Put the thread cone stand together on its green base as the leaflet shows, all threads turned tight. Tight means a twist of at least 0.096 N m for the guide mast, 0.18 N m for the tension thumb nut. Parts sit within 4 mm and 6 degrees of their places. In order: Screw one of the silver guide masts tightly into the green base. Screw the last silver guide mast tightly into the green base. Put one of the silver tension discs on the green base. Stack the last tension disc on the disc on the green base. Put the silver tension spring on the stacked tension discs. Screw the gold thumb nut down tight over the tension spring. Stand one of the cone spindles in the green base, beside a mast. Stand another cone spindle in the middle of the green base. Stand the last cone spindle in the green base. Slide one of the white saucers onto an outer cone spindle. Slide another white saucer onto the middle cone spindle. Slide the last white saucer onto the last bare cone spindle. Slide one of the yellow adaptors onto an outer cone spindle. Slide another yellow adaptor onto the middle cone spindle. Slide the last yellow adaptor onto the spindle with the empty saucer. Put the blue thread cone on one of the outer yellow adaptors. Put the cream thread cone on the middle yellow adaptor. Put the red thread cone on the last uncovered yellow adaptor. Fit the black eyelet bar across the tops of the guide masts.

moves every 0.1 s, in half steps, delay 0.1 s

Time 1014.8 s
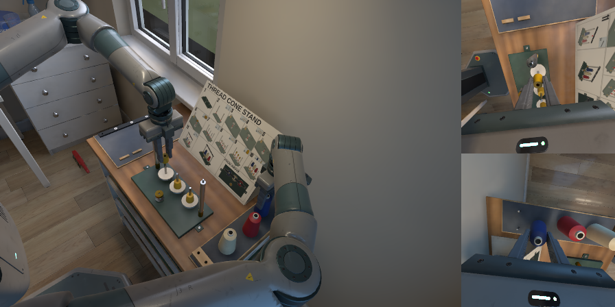C546 R557683364500600500427500432045e538609281 L468671396500600500574500568024e399579439

hold
hold
L499502498
L499506498
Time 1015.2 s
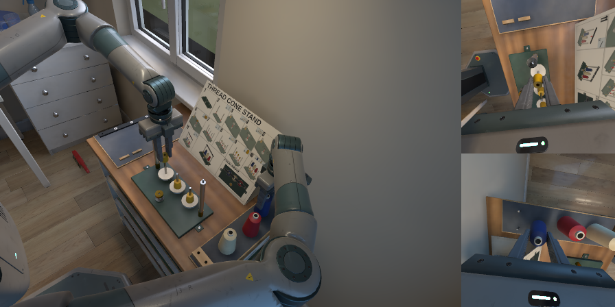C546 R557683364500600500427500432045e538609281 L467670396500600500574500568024e398579439

L499510498
L499510498
L499508498
hold
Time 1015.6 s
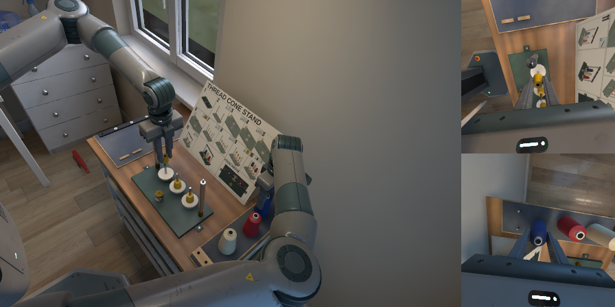C546 R557683364500600500427500432045e538609281 L468671396500600500574500568024e399580439

hold
L497504500
L497500500
L497494500
L499494498
L499494496
L499498496
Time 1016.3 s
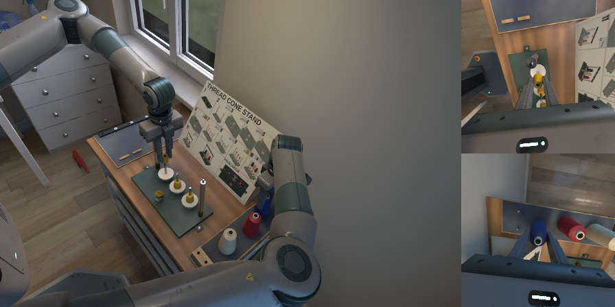C546 R557683364500600500427500432045e538609281 L468671396500600500574500568024e399580439

L499504496
L499510498
L499512498
L497512500
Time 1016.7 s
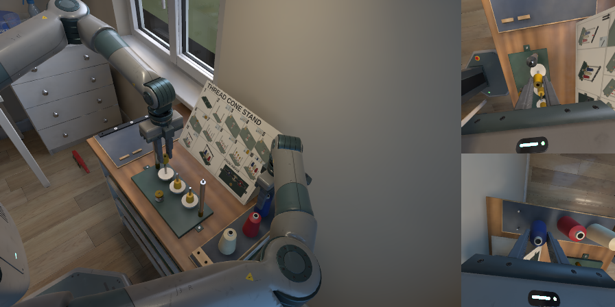C546 R557683364500600500427500432045e538609281 L468671396500600500574500568024e399580439

L497498500
hold
hold
hold
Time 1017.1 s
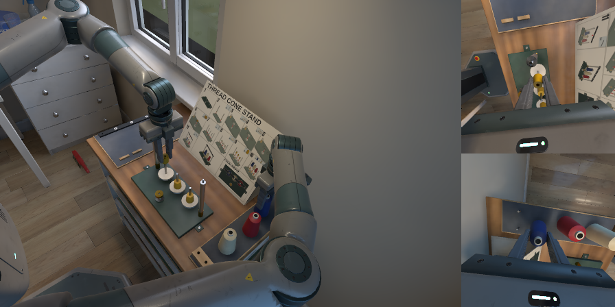C546 R557683364500600500427500432045e538609281 L468671396500600500574500567024e399580439

hold
hold
L495484496
L489470491
L473470472
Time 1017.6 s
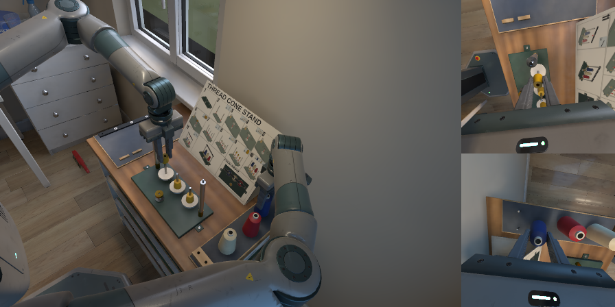C546 R557683364500600500427500432045e538609281 L468670395500600500574500568024e399580439

L457486452
L447528437
L446566433e517538500
L449604445e519562503
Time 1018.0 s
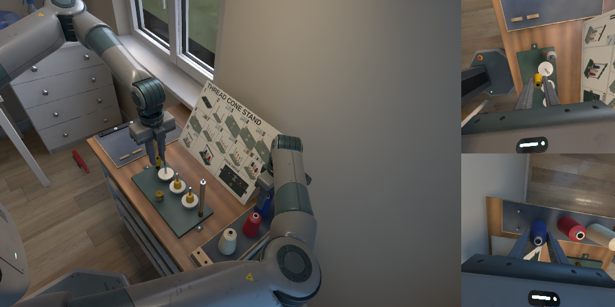C546 R557683364500600500427500432045e538609281 L461670389500600501574500568024e397578439

L458620464e520576501
L472610481e511570505
L483588493
L492554499
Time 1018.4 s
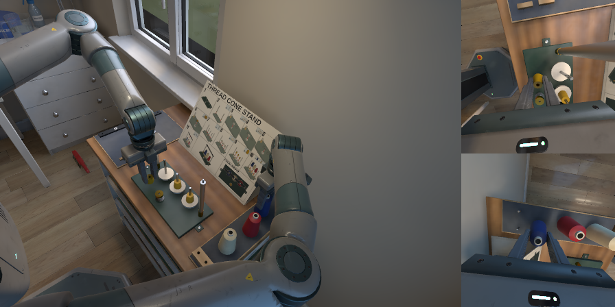C546 R557683364500600500427500432045e538609281 L455688383499600500574500568024e401588439

L494532502
L493518505
L493512507
L491508509
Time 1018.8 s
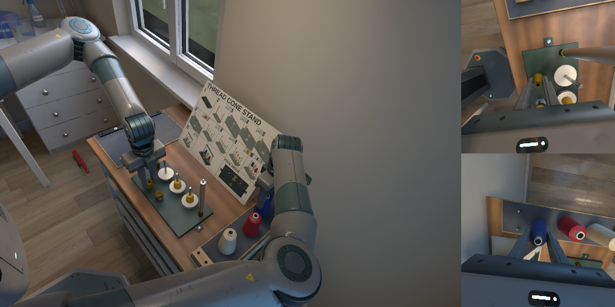C546 R557683364500600501427501432045e538609281 L454694383500600500574500568024e401593440

L492508506
hold
hold
hold
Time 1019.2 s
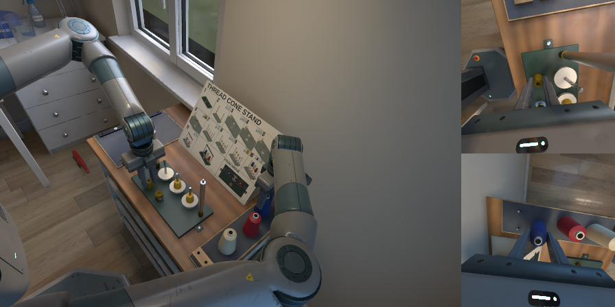C546 R557683364500600500427500432045e538609281 L454694384500600500574500568024e399594440

hold
L496478501
L497448502
L505406507
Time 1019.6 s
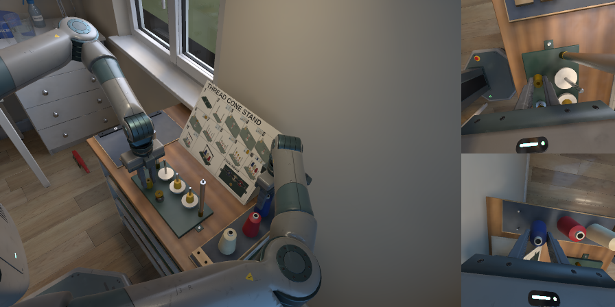C546 R557683364500600500427500432045e538609281 L454694385500600500574500568024e399594440

L515376514e482420498
L532366529e482412495
L549374546
L560408558
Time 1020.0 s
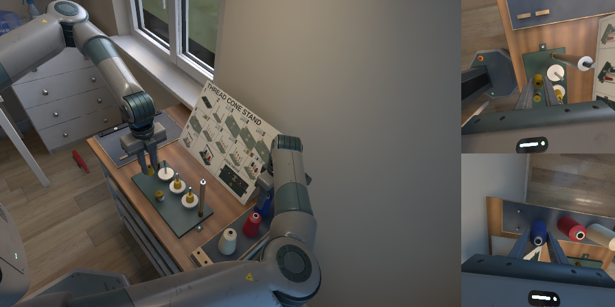C546 R557683364500600500427501432045e538609281 L457675388500600500574500568024e396583441

L560446558
L544486545
L527512528
L511518512
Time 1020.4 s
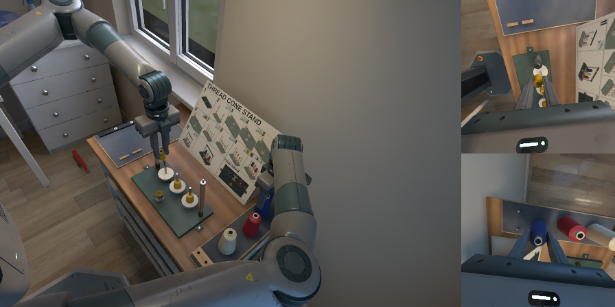C546 R557683364500600500427500432045e538609281 L465667396499600500574501568024e396577440

hold
L500504500
hold
hold
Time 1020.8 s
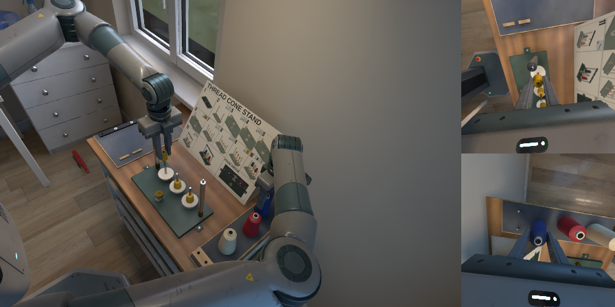C546 R557683364500600500427500432045e538609281 L467669397500600500574500568024e397579440

hold
L499500498
L500504497
L499508496
L499512496
L499512498
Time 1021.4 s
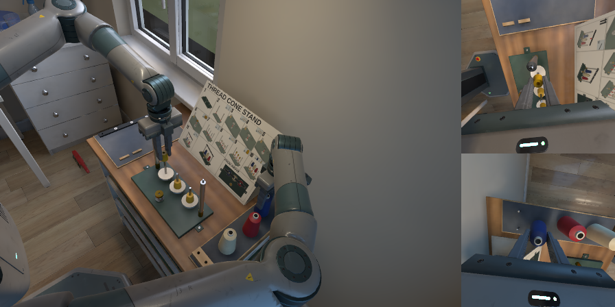C546 R557683364500600500427500432045e538609281 L467670397500600500574500568024e397579440

L499512498
L499510498
L499506498
hold
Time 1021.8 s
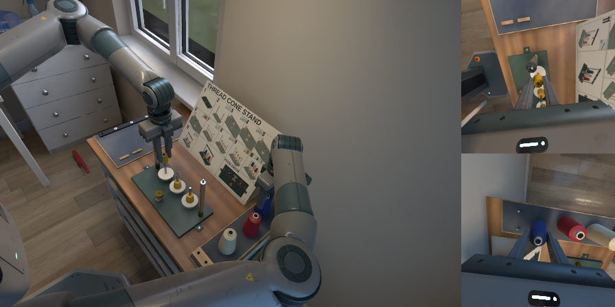C546 R557683364500600500427500432045e538609281 L467672397500600500574500568024e397581440

hold
hold
L499500496
L501502494
L501508492
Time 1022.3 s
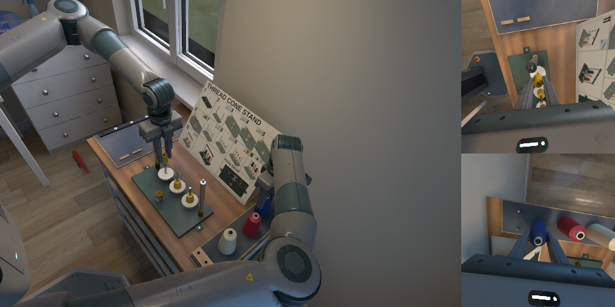C546 R557683364500600500427500432045e538609281 L467673397500600500574500568024e398581440

L503514493
L501528494
L500542497e510522500
L499558498
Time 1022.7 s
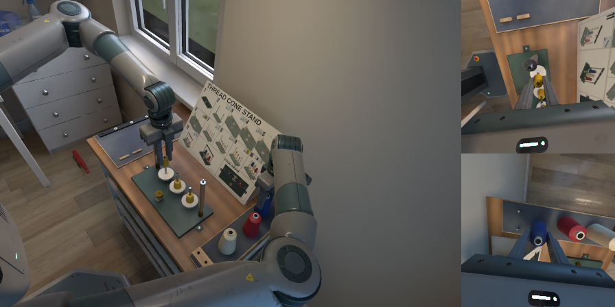C546 R557683364500600500427500432045e538609281 L467675396500600500574500568024e399582439

L499566498
L497564500
L497554500
L497534500
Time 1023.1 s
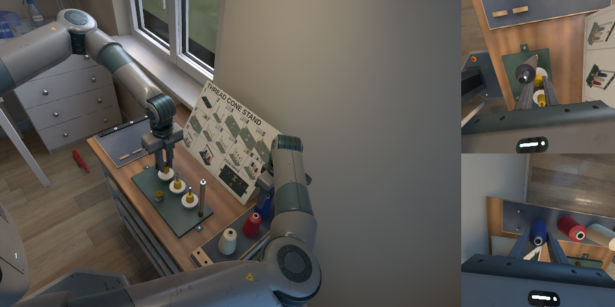C546 R557683364500600500427500432045e538609281 L467686396499600500574500568024e401588439

hold
hold
L499500498
hold
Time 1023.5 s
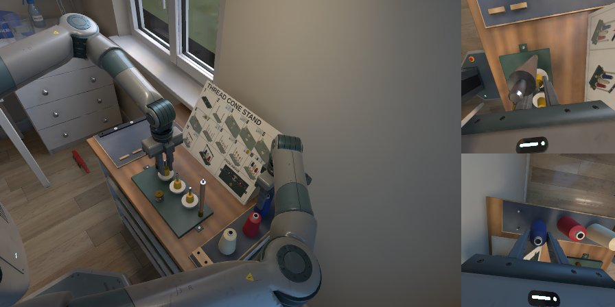C546 R557683364500600500427500432045e538609281 L467689396500600500574500568024e401590439

hold
L499500498500500500516
L499498498
hold
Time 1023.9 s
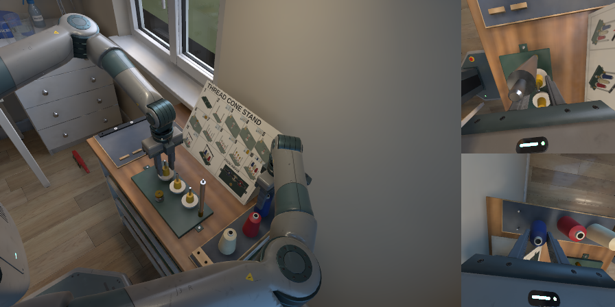C546 R557683364500600500427500432045e538609281 L467689396500600500574500568040e401590439

L499480498
L499458498
L497422500
L497390502e484436499
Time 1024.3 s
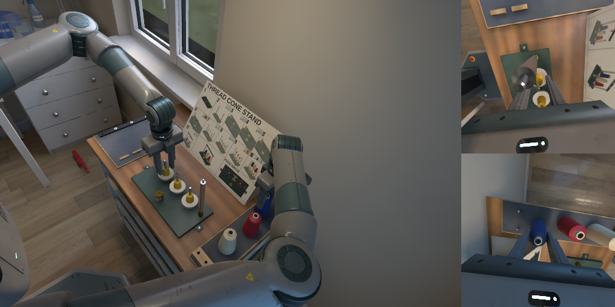C546 R557683364500600500427500432045e538609281 L467687396500600500574500568040e401589439

R495484496 L495364506500494500500e474418498
R487462492 L492348510500482500495e466408497
R473432489 L487342519500468500500
R455410485 L478342532500454500500
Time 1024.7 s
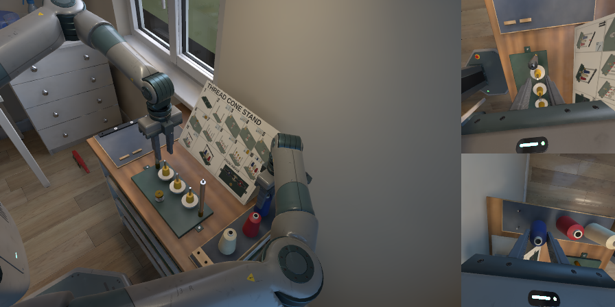C546 R556681364500600500426500432045e538608280 L467665397500600500570500571035e397578439

R429402496 L467360550500446500500
R399410512 L456384570500444500500
R371426536 L441428587500440500500e411472513
R354444553 L427472602500436500500e405496517
